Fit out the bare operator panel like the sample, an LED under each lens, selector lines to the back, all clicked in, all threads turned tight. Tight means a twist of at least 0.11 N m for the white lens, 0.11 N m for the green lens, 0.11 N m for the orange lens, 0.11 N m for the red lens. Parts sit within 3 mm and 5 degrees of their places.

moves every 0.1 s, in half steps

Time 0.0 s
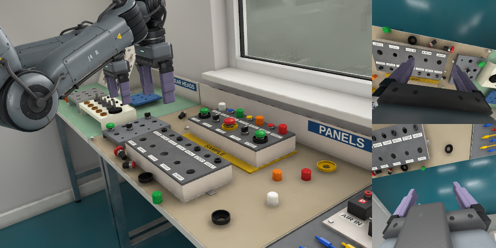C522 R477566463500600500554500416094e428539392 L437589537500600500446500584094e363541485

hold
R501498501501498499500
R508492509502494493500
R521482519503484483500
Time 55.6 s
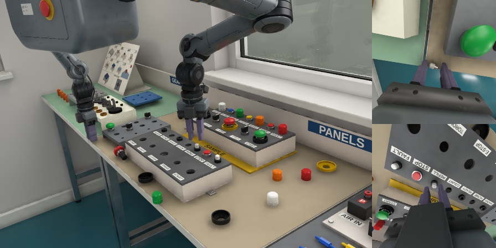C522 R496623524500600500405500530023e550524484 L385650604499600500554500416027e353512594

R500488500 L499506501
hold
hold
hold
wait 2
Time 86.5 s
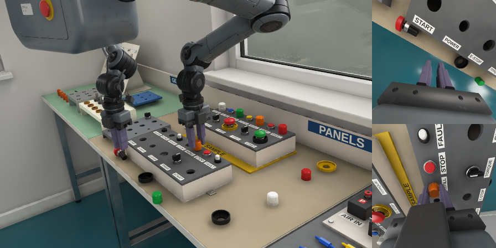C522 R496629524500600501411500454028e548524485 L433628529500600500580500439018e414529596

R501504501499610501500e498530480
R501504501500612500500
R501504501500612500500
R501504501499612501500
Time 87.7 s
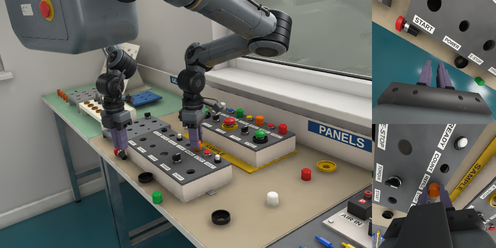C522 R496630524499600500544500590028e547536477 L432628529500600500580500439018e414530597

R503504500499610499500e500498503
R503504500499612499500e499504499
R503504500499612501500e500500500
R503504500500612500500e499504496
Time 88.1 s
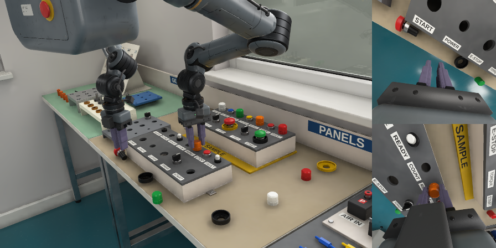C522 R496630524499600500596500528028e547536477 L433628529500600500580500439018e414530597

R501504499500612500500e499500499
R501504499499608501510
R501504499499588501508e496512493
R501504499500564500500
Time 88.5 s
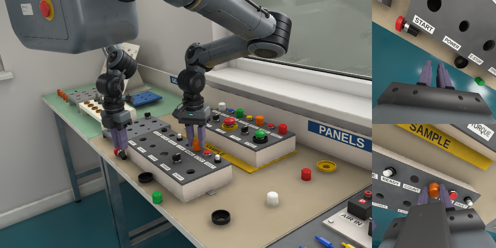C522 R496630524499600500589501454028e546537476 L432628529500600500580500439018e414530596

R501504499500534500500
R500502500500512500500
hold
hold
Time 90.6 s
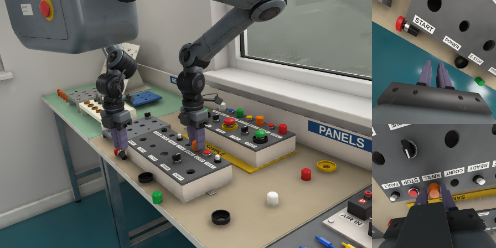C522 R497630524500600500440500580036e546516493 L433628529500600500580500439018e414530596

R500498500500390500500e495482513
R500500500500390500500e503502497
R499502499500390500500e501502499
R500500500500392500500e500500500
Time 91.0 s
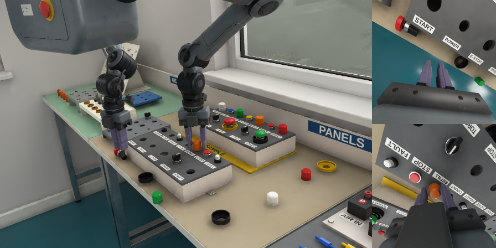C522 R497630524500600500400500509036e545514494 L433628529500600500580500439018e414530597

R501498501500390500500e502504496
R500500500500390500500e500500500
R500500500501390501500e500494503
R500500500501390501500e503500497
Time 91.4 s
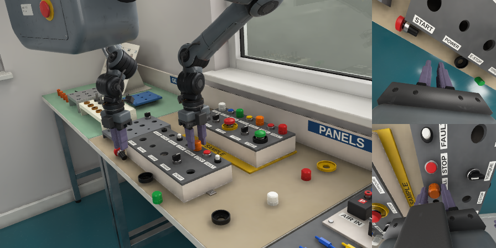C522 R497630524500600500426500433036e546513494 L432628529500600500580500439018e414530596

R500500500500398500487e499500501
R500500500500436500500
hold
R500500500500496500500
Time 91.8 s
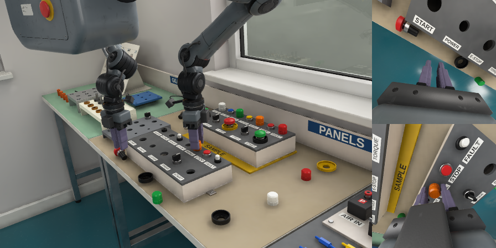C522 R497630525500600500467500406035e545513495 L433628529500600500580500439018e414530597

R499500499500506500500
R500500500500546500500
R500502500500588500500
R500502500500606500500
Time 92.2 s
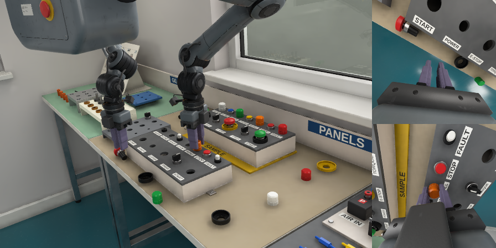C522 R497630524500600500446500416028e547516492 L433628529500600500580500439018e414530596

R500502500500610500500
R501500501500612500500
R501500501500612500500e503530477
R501500501499610501500
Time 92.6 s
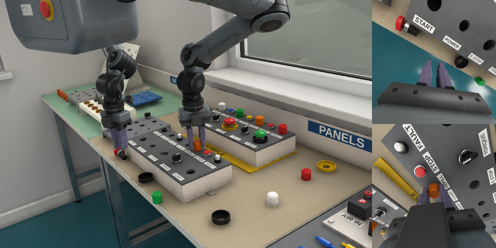C522 R496630524500600500401500484028e548524486 L432628529500600500580500439018e414530597

R501500501499610501500
R501500501500610500500
R503500503500610500500
R503500503499610501500
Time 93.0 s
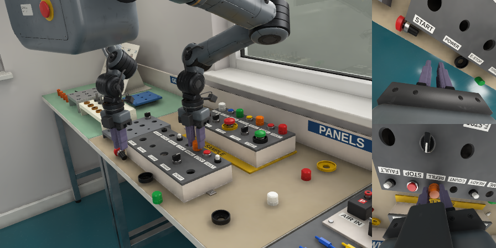C522 R496630524500600500429500570028e548531481 L432628529500600500580500439018e414530597

R504500502499610501500
R504500502500608500500e495524483
R504500502500610500500e496516487
R504500502500610500500e499506496
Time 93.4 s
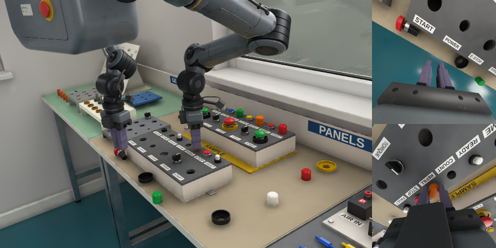C522 R496630524499600500493500600028e547536477 L432628529500600500580500439018e414530597

R503500500499610499500e499504499
R504500499497610500500e500500500
R504500499499610501500e499500499
R504500499497610500500e501498501
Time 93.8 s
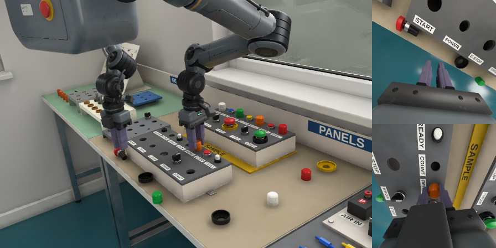C522 R496630525499600501570500572028e547537476 L432628529500600500580500439018e414530596

R504500499497610500500e500502500
R503500497499610501500e500500500
R501500499499610501500
R501500499499610501500e493518487
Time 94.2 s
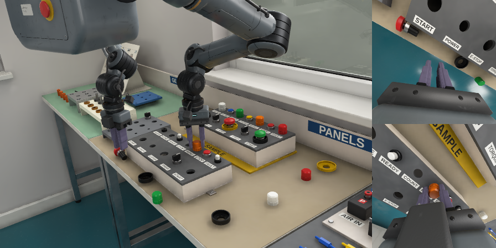C522 R496630525500600501599500486028e546538476 L432628529500600500580500439018e414530597

R501500499499602501510
R501500499499564501508
hold
hold
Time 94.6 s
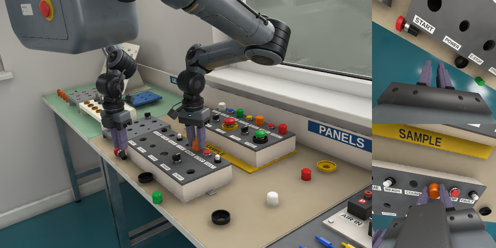C522 R497630525500600500581500441028e545541474 L432628529500600500580500439018e414530596

hold
hold
hold
hold
hold
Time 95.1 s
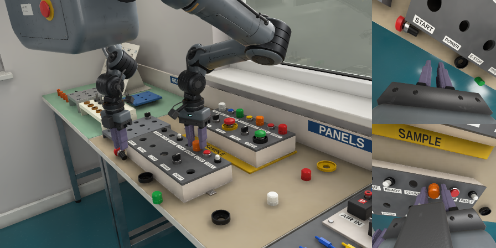C522 R497630524500600500581500441036e545541473 L433628529500600500580500439018e414530596

R500500500500454500500
R500500500500408500500e510476516
R500500500500392500500
R500500500500392500500
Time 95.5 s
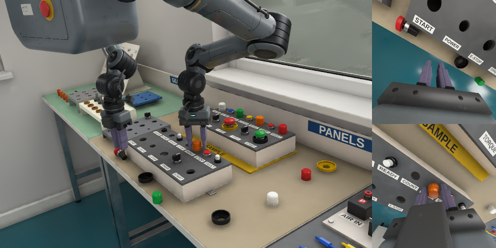C522 R497630524500600500598500482036e546537476 L433628529500600500580500439018e414530596

R499500499501390501500e508470520
R500500500501390501500
R500500500501390499500
R500500500500390500500
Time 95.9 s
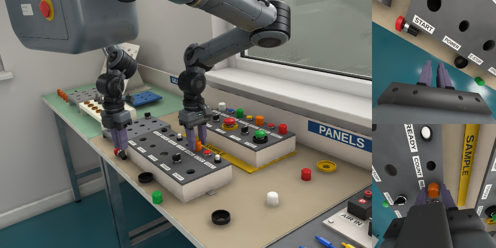C522 R497630524500600500573500568036e548531481 L433628529500600500580500439018e414530596

R500500500500390500500e502466526
R500500500500392500500
R500500500500390500500
R500500500500390500500
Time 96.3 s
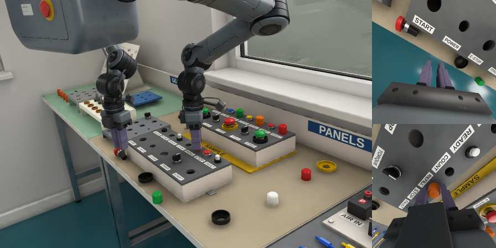C522 R497631524500600500498500600036e548524486 L433628529500600500580500439018e414530596

R500498500501390501500e497462528
R500498500501390501500
R500500500501392499500
R499500499500390500500
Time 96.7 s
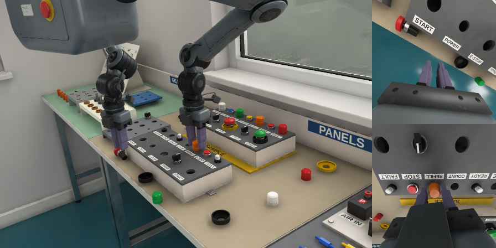C522 R497630524500600500432500573036e546517492 L433628529500600500580500439018e414530597

R500500500500390500500e493480515
R501500501501392501500e499496501
R500500500501392501500e499498501
R500500500500390500500e500502500
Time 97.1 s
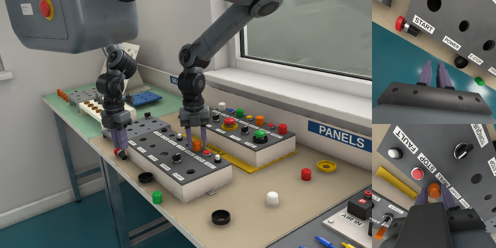C522 R497631524499600500400499499036e546514494 L433628529500600500580500439018e414530596

R500500500501390499500e501502499
R500500500500390500487e499500501
R500498500500392500500e500500500
R499500501501404501500
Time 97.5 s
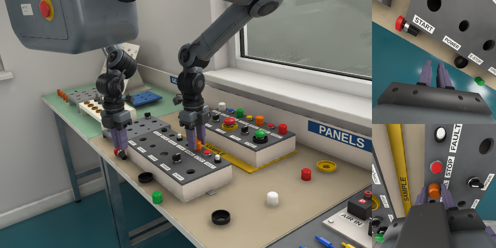C522 R497630524500600500441500419036e546514494 L433628529500600500580500439018e414530596

R500500500500442500500
R500500500500486500500
R500500500500542500500
R500500500500588500500
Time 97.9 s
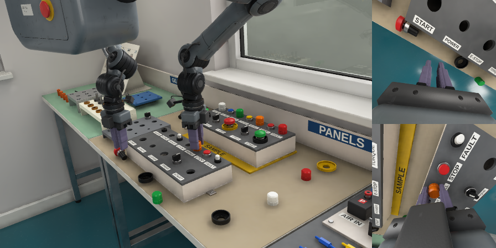C522 R497630524500600500451500413029e546514494 L433628529500600500580500439018e414530596

R500500500500608500500
R501500501500610500500
R501500501500610500500
R501500501500610500500
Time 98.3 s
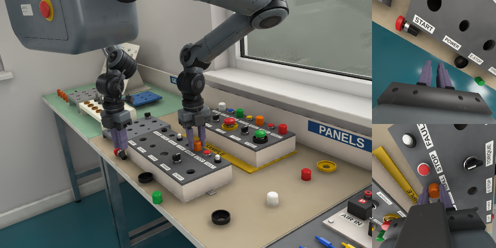C522 R496631524500600500403500477029e548522488 L432628529500600500580500439018e414530597

R501500501499610501500
R501500501499610501500
R501500501500608500500e500520483
R501500501500608500500
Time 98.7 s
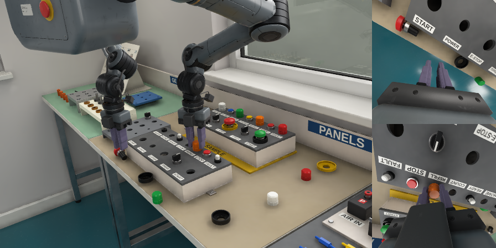C522 R496631524500600500417500556029e548529483 L432628529500600500580500439018e414530596

R503500500500610500500
R503500500500610500500e498526480
R503500500500610500500
R503500500500610500500
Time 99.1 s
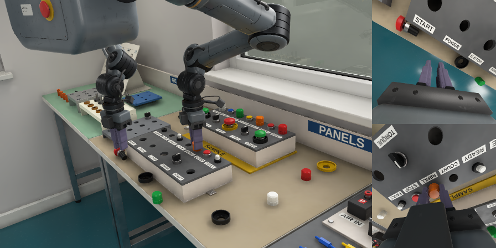C522 R496631524500600500486500599029e547534478 L432628529500600500580500439018e414530596

R503500500499610501500e493522484
R503500500499610501500e497508494
R503500500499610499500e500498503
R503500500497610500500e499500501
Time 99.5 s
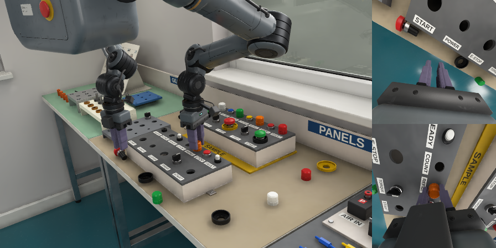C522 R496631524500600501564500577029e547537476 L432628529500600500580500439018e414530596

R503500500499610501500e499500501
R503500500500610500500e500502500
R503500500499608501500e500498503
R503500500499608501500
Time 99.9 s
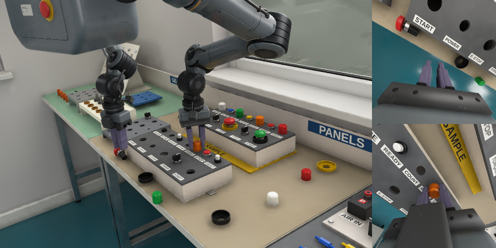C522 R496631524499600500600501504029e547537476 L432628529500600500580500439018e414530597

R503500500500610500500
R503500500500602500510e492522486
R503500500500564500507
R501500499500524500500
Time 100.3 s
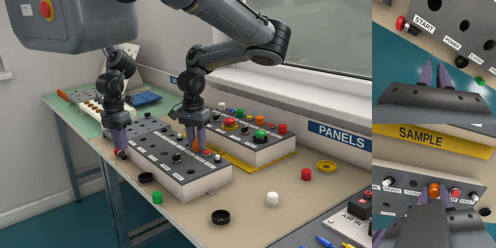C522 R496631524500600501580501440029e545541473 L432628529500600500580500439018e414530597

hold
hold
R499500501
hold
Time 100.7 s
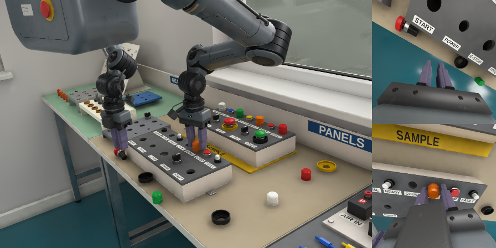C522 R497631524500600500579500438036e545541473 L433628529500600500580500439018e414530597

hold
hold
R499500499500454500500
R499500499500406500500
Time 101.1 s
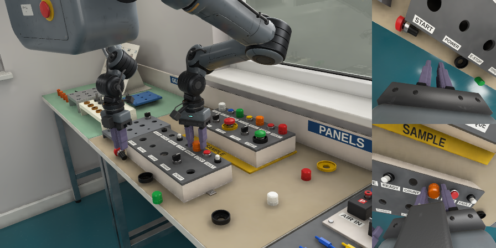C522 R497631524500600500586501450036e545541474 L433628529500600500580500439018e414530597

R500498500500390500500e509470521
R500498500500390500500
R500500500500392500500
R500500500500392500500e507470521
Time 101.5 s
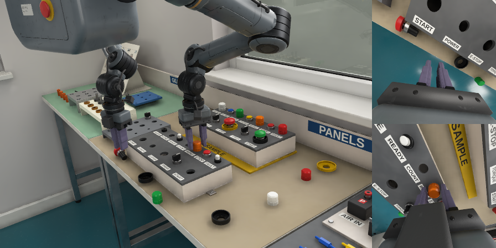C522 R497631524499600500592501539036e547535478 L433628529500600500580500439018e414530596

R500500500500390500500
R501500501500390500500
R500500500500390500500e502468523
R500500500500390500500
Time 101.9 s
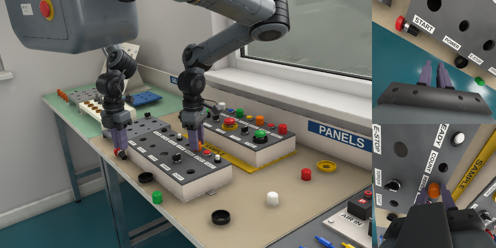C522 R497631524500600500532500595036e548528483 L433628529500600500580500439018e414530596

R500500500501390501500
R500500500501390501500e499466525
R501500499501390499500
R500498500501392499500
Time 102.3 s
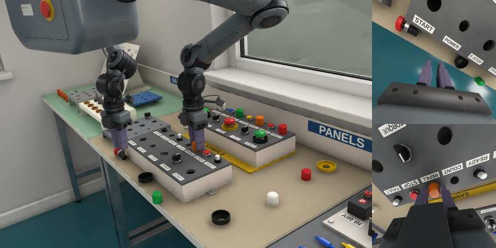C522 R497631524500600500452500587036e547521489 L433628529500600500580500439018e414530596

R499500499500390500500e491464528
R500500500500390500500
R501500501500390500500e495478515
R500500500500390500500e498490507
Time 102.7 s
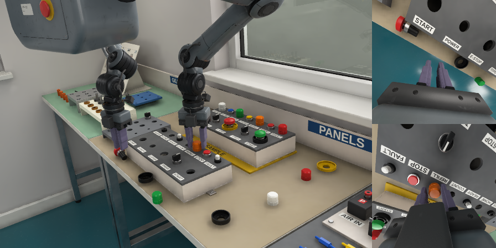C522 R497631524500600500403500523036e546514494 L433628529500600500580500439018e414530596

R499500499500390500500e500496503
R499498501500392500500e500506497
R500500500500392500500e501500499
R500500500501390501500e500498500
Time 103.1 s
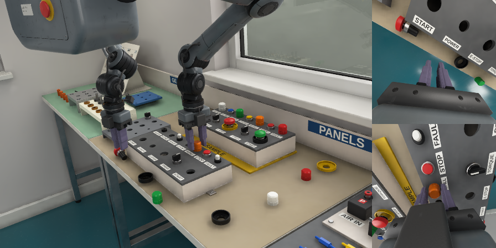C522 R497631524500600500412500453036e545514494 L433628529500600500580500439018e414530596

R500500500501388501500e502504496
R500500500500398500487
R500500500500436500500
R500500503500476500500
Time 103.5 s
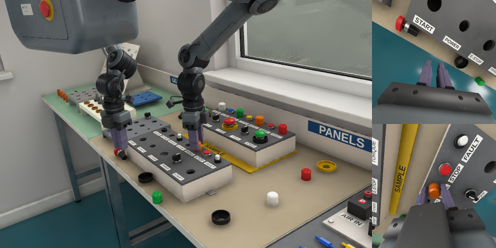C522 R497631525500600500464500407036e545513495 L433628529500600500580500439018e414530596

hold
R500500497500508500500
R500500500500548500500
R500500500500588500500
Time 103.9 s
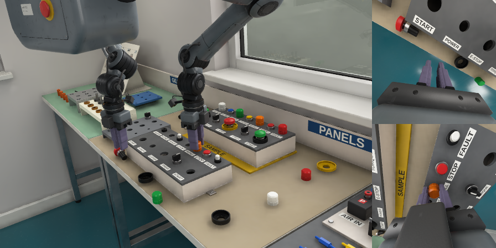C522 R497631524500600500451500413028e545514494 L432628529500600500580500439018e414530596

R500500500500606500494
R501500501500610500500
R501500501500610500500
R501500501500610500500
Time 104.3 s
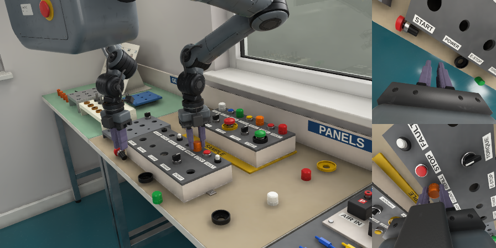C522 R496631524500600500401500487028e548522488 L432628529500600500580500439018e414530596

R501500501500610500500
R501500501499610501500
R501500501499610501500
R501500501500610500500
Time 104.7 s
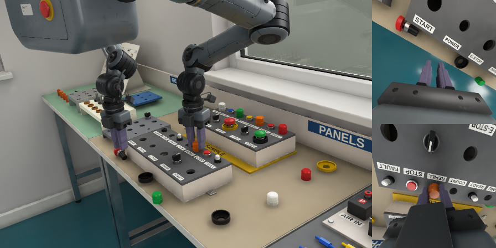C522 R496631524500600500424500565028e548530482 L432628529500600500580500439018e414530596

R501500501500610500500e498526480
R503500500499610501500
R503500500499608501500
R503500500500610500500
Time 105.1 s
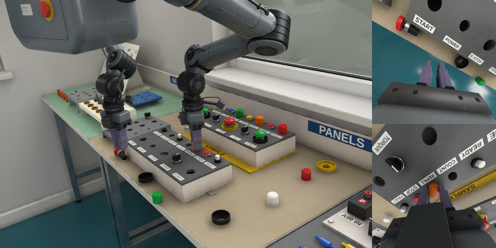C522 R496631524500600500496500600028e547536477 L432628529500600500580500439018e414530596

R503500500500610500500e497508494
R503500500499610501500e500496503
R503500500499610501500e501494504
R503500500499610501500e500500500
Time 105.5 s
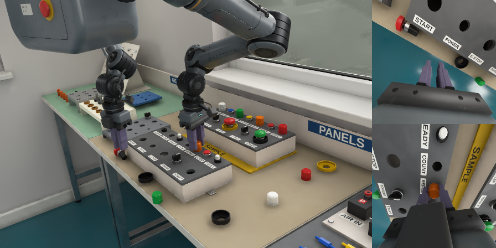C522 R496631524500600501571500570028e546537476 L432628529500600500580500439018e414530596

R503500500499610501500e500500500
R503500500499610501500e499502499
R503500500499610501500e500500500
R501500501500614500500
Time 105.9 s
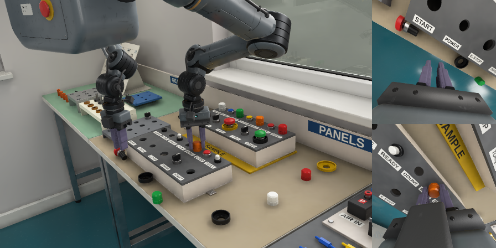C522 R496631524499600500600501506029e546537476 L432628529500600500580500439018e414530596

R501500501500614500500e493520487
R503500503500604500493
R501500501500566500500
R503500500500526500500
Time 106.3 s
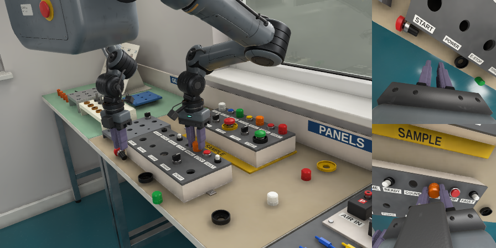C522 R496631524500600500580500440028e545541473 L432628529500600500580500439018e414530597

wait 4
R501500501500502500510
hold
hold
hold
